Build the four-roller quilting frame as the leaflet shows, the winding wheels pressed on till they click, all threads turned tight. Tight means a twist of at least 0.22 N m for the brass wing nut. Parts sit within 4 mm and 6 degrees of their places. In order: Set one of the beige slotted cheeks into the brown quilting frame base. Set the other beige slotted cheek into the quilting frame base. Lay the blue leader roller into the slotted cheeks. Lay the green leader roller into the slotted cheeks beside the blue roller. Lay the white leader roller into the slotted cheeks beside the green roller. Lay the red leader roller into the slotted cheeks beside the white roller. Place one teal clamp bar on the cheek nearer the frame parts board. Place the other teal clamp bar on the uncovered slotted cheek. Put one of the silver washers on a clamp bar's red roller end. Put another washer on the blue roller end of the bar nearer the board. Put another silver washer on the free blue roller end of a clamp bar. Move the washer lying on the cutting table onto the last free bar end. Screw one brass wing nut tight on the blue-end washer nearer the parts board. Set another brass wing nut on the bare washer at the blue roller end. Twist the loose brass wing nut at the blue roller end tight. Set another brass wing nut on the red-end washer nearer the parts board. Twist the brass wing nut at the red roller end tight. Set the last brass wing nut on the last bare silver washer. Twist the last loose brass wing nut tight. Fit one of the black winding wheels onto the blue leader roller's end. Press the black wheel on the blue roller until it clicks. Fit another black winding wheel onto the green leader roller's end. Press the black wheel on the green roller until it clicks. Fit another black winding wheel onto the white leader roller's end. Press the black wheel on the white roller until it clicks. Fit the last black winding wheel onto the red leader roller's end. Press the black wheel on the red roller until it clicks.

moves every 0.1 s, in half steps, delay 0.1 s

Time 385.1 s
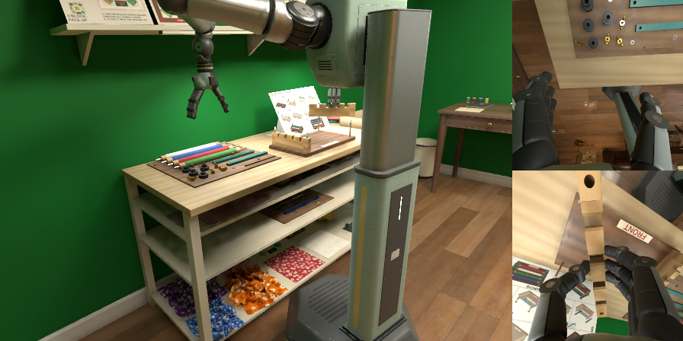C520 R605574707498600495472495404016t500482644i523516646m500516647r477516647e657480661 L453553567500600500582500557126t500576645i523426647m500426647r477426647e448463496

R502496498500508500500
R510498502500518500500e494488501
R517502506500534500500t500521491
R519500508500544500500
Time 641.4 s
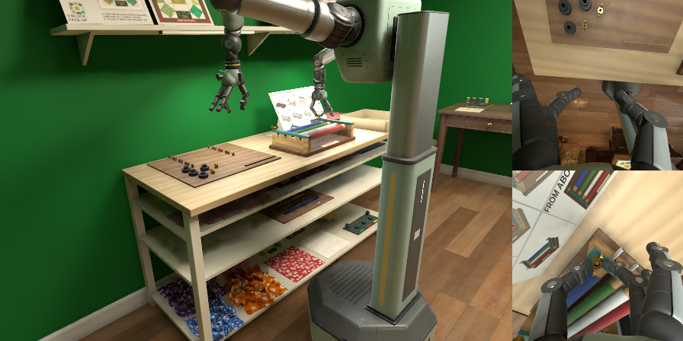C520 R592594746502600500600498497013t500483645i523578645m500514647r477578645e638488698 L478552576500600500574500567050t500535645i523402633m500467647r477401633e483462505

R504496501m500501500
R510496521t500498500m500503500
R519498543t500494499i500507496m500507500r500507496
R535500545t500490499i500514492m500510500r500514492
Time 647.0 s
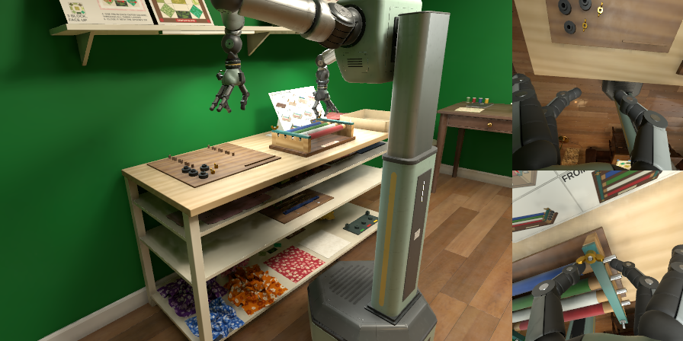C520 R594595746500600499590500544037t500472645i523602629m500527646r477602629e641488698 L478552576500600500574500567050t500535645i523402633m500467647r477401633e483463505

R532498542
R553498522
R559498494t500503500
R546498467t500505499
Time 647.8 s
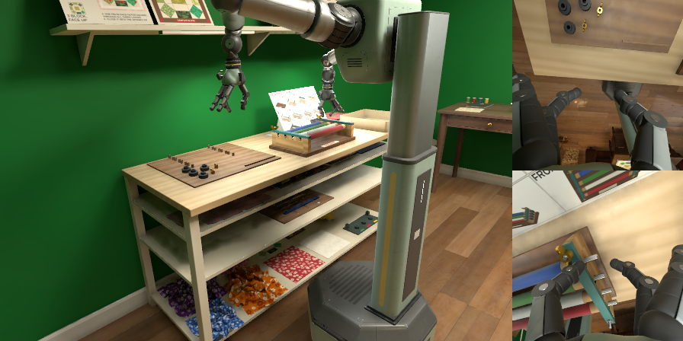C520 R603595747500600499590500544037t500472645i523602629m500527646r477602629e649487699 L479552576500600500574500567050t500535645i523402633m500467647r477401633e483463505

R449500509t500501500
R463500519500506500500t500503500m500496500
R482498508500516500500t500499500m500495500
R494496501502522500500t500498501
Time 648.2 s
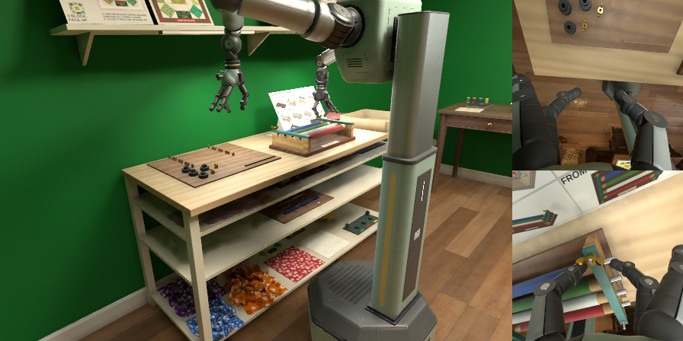C520 R594596746501600499590500543033t500476644i523602629m500526646r477602629e640489698 L478552576500600500574500567050t500535645i523402633m500467647r477401633e483463505

R496496501502524500500m500495500
R496498501500524500500m500495500
R494498501500524500500t500499500m500498500
R492498500502526502500t500508498i500498502m500488496r500499501
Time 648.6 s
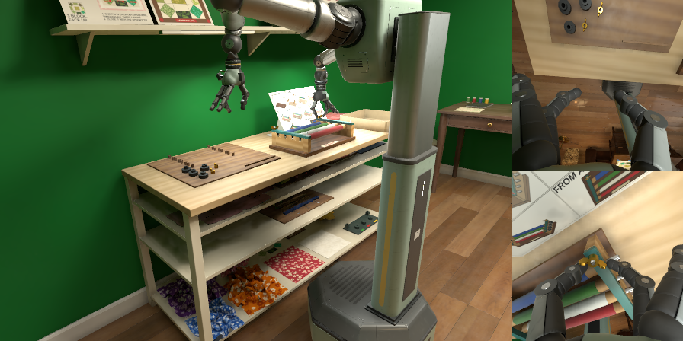C520 R593596746501600499596499527027t500476645i523602629m500521646r477602629e639490698 L478552576500600500574500567050t500535645i523402633m500467647r477401633e483463505

R493496503502526502500t500518494i500495504m500473488r500496503
R495496503500538500500t500525489i500494505m500462479r500493506
R497496503500556500500t500522490i500494505m500464480r500493505
R497494505502568500500t500520492i500494505m500466482r500494505
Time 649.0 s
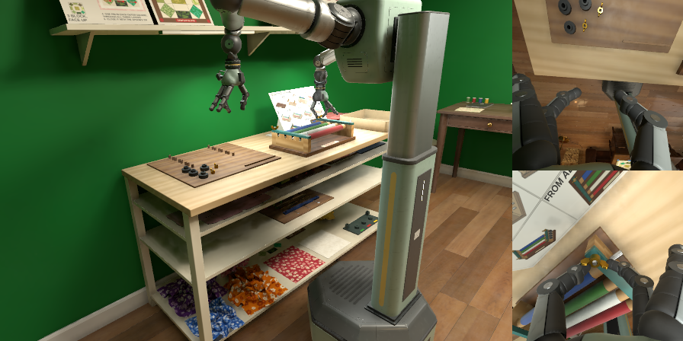C520 R593596745501600498600499506020t500481643i523598633m500519646r477599632e639491698 L478552576500600500574500567050t500535645i523402633m500467647r477401633e483463505

R499492506502572498500t500516494i500493505m500469485r500494505
R500492508500572498500t500515494i500493505m500470486r500493504
R502492509500570500500t500514495i500493504m500472487r500494504
R504494509502550500500t500512495i500493504m500473488r500495503
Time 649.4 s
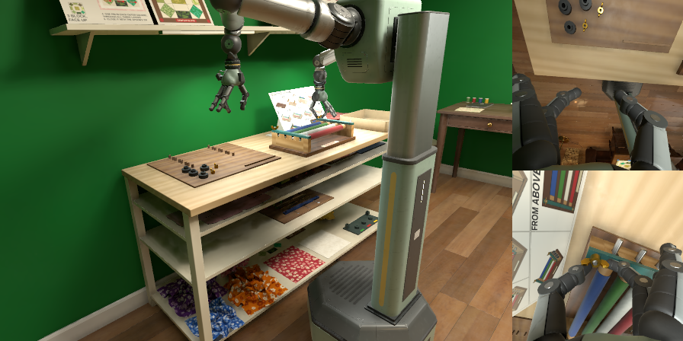C520 R592596745501600499590499457020t500482643i523591638m500520647r477591638e639494697 L478552576500600500574500567050t500535645i523402633m500467647r477401633e483463505

R508492510502526500500t500510496i500493504m500475489r500493504
Rt500509497i500493504m500486494r500495503
Rt500505499i500494503m500492498r500496502
Rt500503500m500496499r500497501
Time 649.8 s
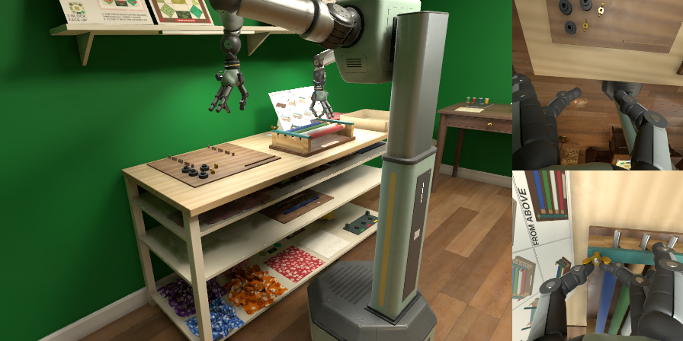C520 R590596745500600498579499438007t500485642i523583643m500510643r477584643e640495697 L478552575500600500574500567050t500535645i523402633m500467647r477401633e483463505

R511496506502502498500t500501499i500501500m500498499r500499500
R507498504t500500499i500504498m500499499r500502499
R506498501t500500499m500500499
R503500497t500499499
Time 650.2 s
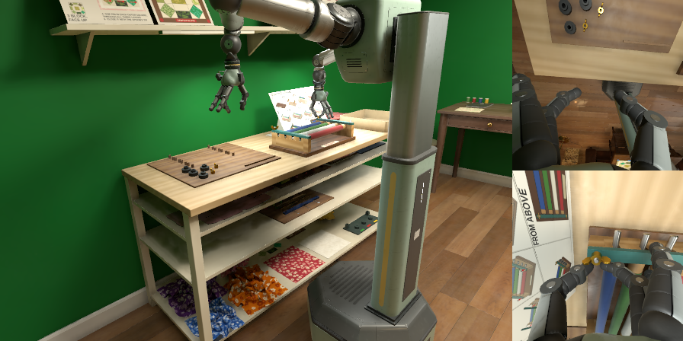C520 R590596744500600499579499438009t500485643i523582644m500511644r477582643e640495697 L478552576500600500574500567050t500535645i523402633m500467647r477401633e483463505

R503494497m500501500
R502488498t500498500m500502500
R502474498t500493501i500503498m500508501r500503498
R502462498t500487502i500511493m500512502r500510493
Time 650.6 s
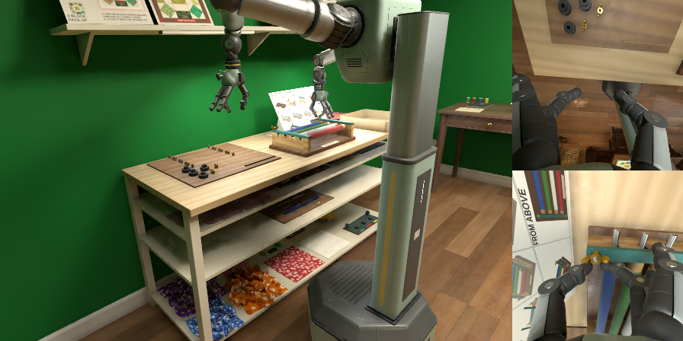C520 R590595744501600499578499438011t500483643i523584642m500512644r477584642e640495698 L478552576500600500574500567050t500535645i523402633m500467647r477401633e483463505

R504458501500492500500t500485502i500513491m500512502r500513491
R504460501500478500500t500491502i500513491m500509502r500513491
R505470503500464502500t500497501i500510493r500509493
R507480506500450502500i500507495m500503501r500506495
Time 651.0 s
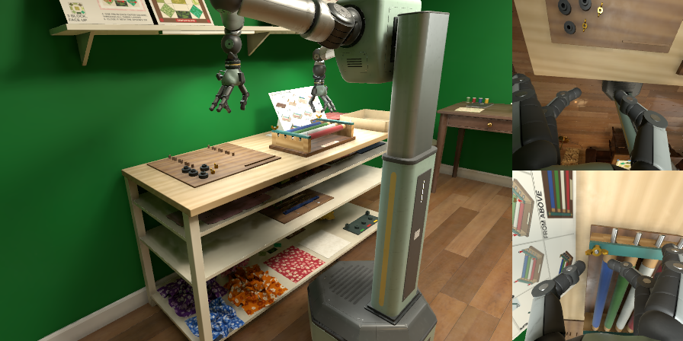C520 R590587745500600500583499444035t500471645i523595635m500524646r477596634e642490698 L478552576500600500574500567050t500535645i523402633m500467647r477401633e483463505

R507488508502442500500
R507490508502442500500
R507492506500454500500i500501499m500501500
R503492503500468500500r500501499
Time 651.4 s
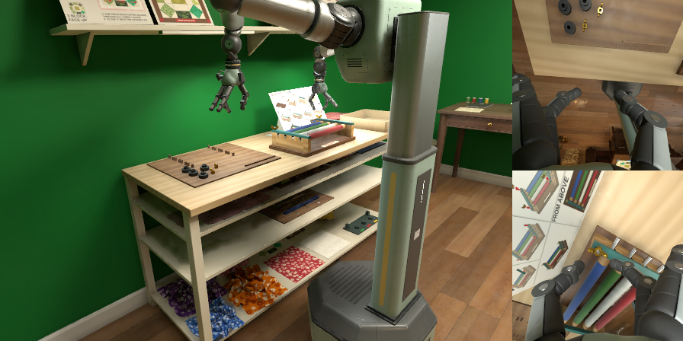C520 R592584747500600500598500481038t500471645i523602630m500526647r477602630e642487698 L478552576500600500574500567050t500535645i523402633m500467647r477401633e483463505

R502498500502482500500
R502506498
hold
R502502498
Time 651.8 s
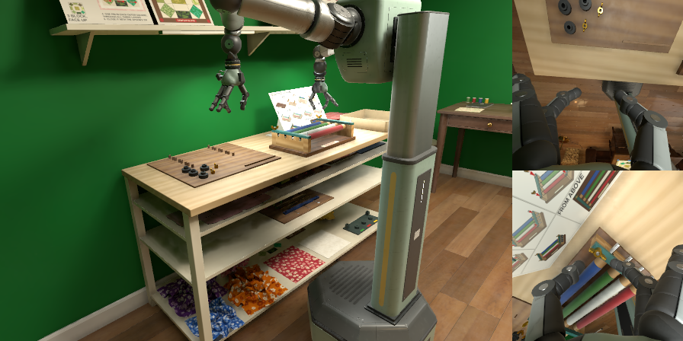C520 R592584747500600500600500497038t500471645i523603629m500527647r477602629e642486698 L478552576500600500574500567050t500535645i523402633m500467647r477401633e483463505

hold
hold
R509510486
R516522475
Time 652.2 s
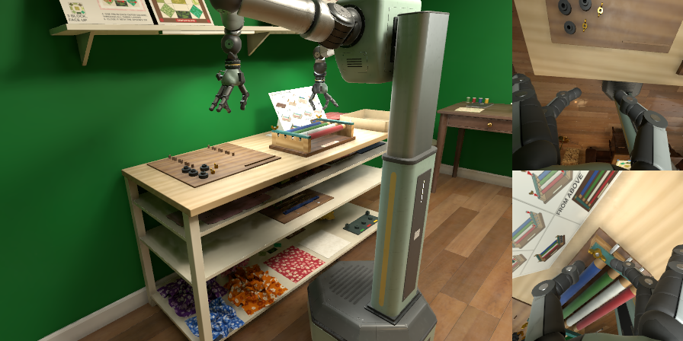C520 R592585747500600500600500497038t500471645i523603629m500527647r477603629e642487698 L478552576500600500574500567050t500535645i523402633m500467647r477401633e483463505

R519528471
R516528475
R512530482
R504526493
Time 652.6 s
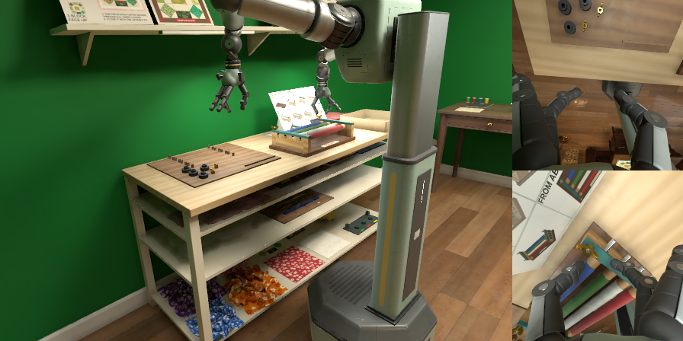C520 R595591742500600500600500497038t500471645i523603629m500527647r477603629e648489698 L478552576500600500574500567050t500535645i523402633m500467647r477401633e483463505

R500518498
R500510502500498500500
R496504518500488500500
R493500531500478500500
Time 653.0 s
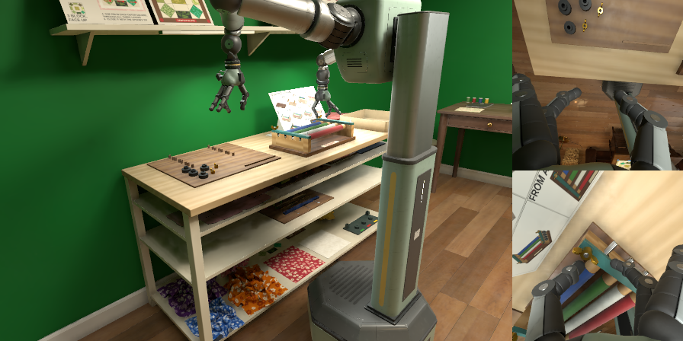C520 R595595742500600500600500498038t500471645i523603629m500527647r477603629e647491698 L478552576500600500574500567050t500535645i523402633m500467647r477401633e483463505

R495498523500482500500
hold
hold
hold
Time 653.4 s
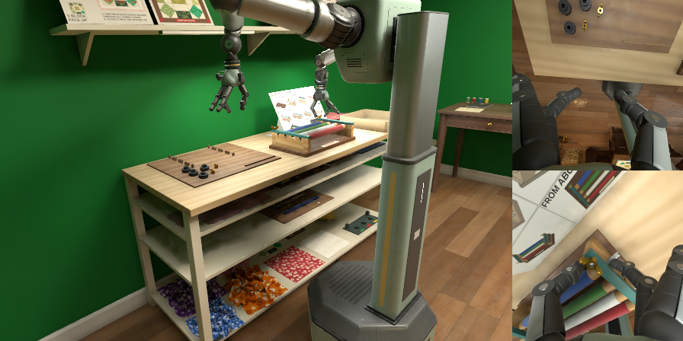C520 R594595747501600500600500508038t500471645i523603629m500527647r477603629e641492698 L478552576500600500574500567050t500535645i523402633m500467647r477401633e483463505

R502498498
hold
Rt500504500m500496500
R497498497t500505500m500495500
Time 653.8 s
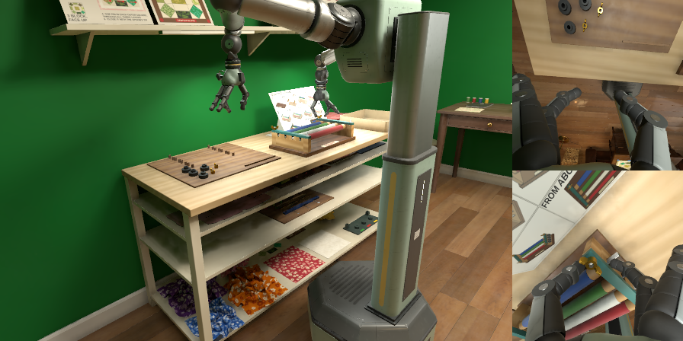C520 R594595747500600500600500508038t500471645i523603629m500527647r477603629e641492698 L478552576500600500574500567050t500535645i523402633m500467647r477401633e483463505

R497498497t500505500m500495500
R497498497t500505500m500495500
R498498498t500505500m500495500
R498498498t500503499m500496499
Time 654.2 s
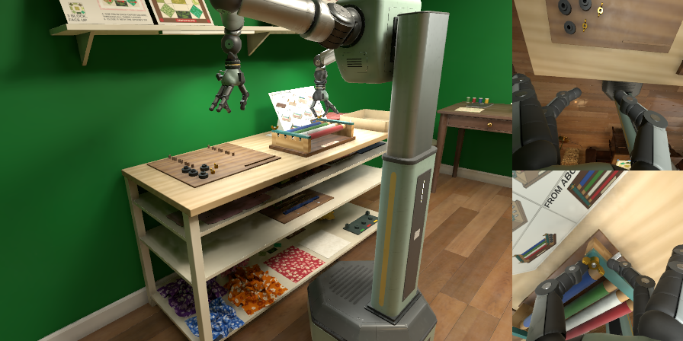C520 R593595747500600500600500508027t500476645i523603629m500521647r477603629e640492698 L478552576500600500574500567050t500535645i523402633m500467647r477401633e483463505

R498498498t500511497i500497503m500485495r500496503
R499498496t500517493i500494505m500476489r500494505
R499498496500514500500t500517493i500494505m500476489r500494505
R500498498500540500500t500499501i500502498m500506503r500503498
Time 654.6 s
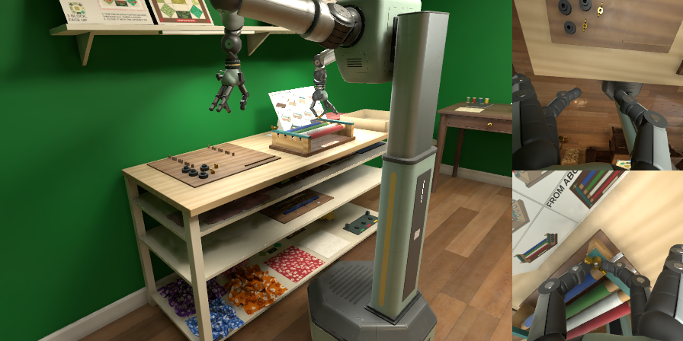C520 R592595747501600500600499507012t500482644i523599632m500512644r477599632e640492698 L478552576500600500574500567050t500535645i523402633m500467647r477401633e483463505

R500498498500556500500m500508504
R502500498500562500500t500498502m500509504
R504500501500562500500t500498502
R504500501500562500500m500506502
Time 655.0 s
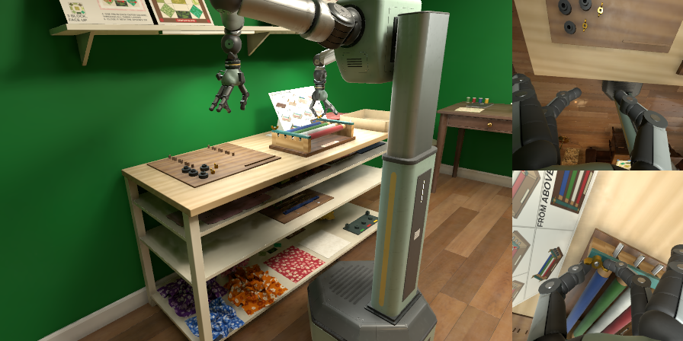C520 R592595746500600500594500467018t500481645i523602630m500517647r477603629e640494698 L478552576500600500574500567050t500535645i523402633m500467647r477401633e483463505

R504502501498550500500
R506502501500526500500
R506502499500508500500m500504501
hold
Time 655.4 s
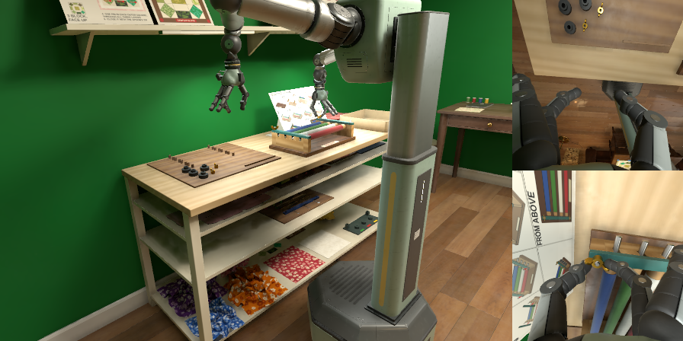C520 R591595746500600500582500443019t500482645i523602629m500518647r477603629e640496697 L478552576500600500574500567050t500535645i523402633m500467647r477401633e483463505

Rt500497500
R502498498500500500500
hold
Rm500503500
hold
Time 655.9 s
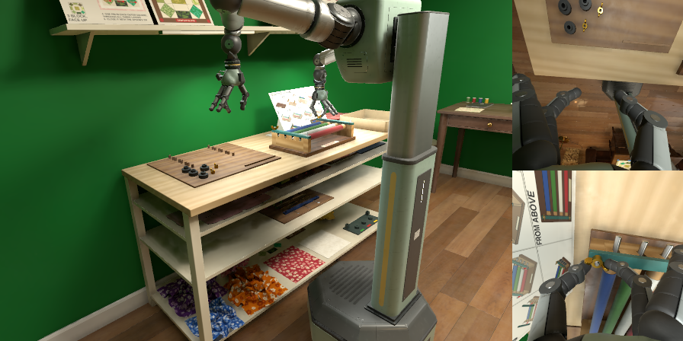C520 R591595746500600499583499444020t500481645i523602629m500519647r477603629e640495697 L478552576500600500574500567050t500535645i523402633m500467647r477401633e483463505

R502498498500500500500
Rm500502500
Rm500501500
Rt500499500
R502498498500498500500t500496500m500503500
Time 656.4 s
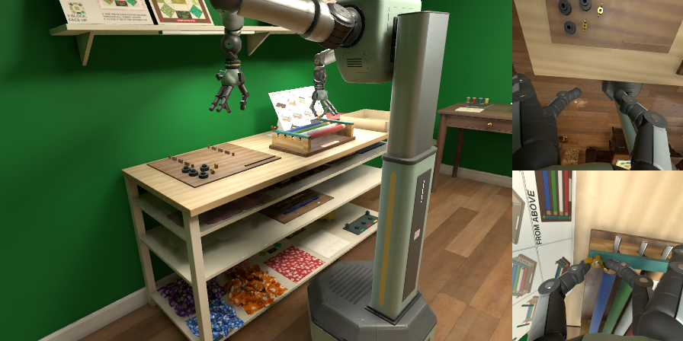C520 R591595746500600499583499444022t500480645i523602629m500520647r477603629e640495697 L478552576500600500574500567050t500535645i523402633m500467647r477401633e483463505

R504500499500476500500t500495500m500504500
R504500501502452500500t500494500m500505500
R504500501502438500500m500502500
R502496498500442502500t500499500m500499500
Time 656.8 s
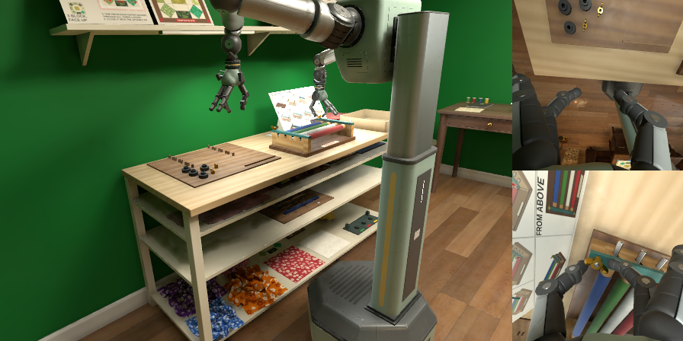C520 R592595747500600500594500466030t500475645i523602629m500523647r477603629e640495697 L478552576500600500574500567050t500535645i523402633m500467647r477401633e483463505

R501488496500464502500t500502500
R499476496500488500500m500498500
R494460489
R482452478500504500500
